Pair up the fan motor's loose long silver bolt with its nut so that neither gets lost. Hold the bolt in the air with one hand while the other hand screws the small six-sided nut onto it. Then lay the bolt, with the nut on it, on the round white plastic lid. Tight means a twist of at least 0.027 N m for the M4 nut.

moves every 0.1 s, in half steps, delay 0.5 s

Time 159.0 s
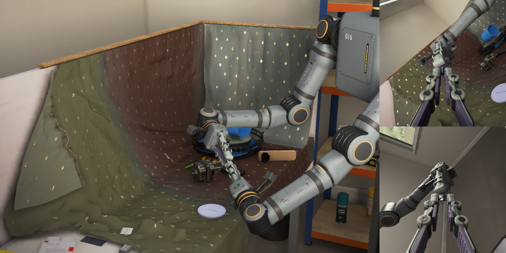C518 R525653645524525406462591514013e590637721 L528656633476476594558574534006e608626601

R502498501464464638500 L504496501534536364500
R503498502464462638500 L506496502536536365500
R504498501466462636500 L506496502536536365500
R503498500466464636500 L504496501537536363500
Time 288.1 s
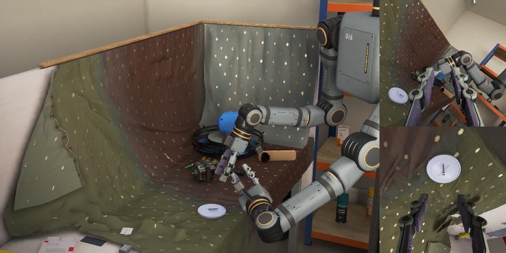C518 R524687698458590491521500402050e624641732 L535658626476475594576435502030e614629598

hold
hold
hold
hold
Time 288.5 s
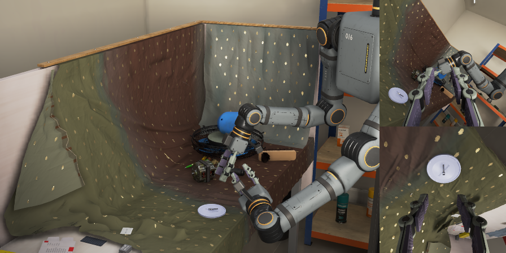C518 R524687698458590491521500402051e624641732 L535658626476475594576435502030e614629598

done
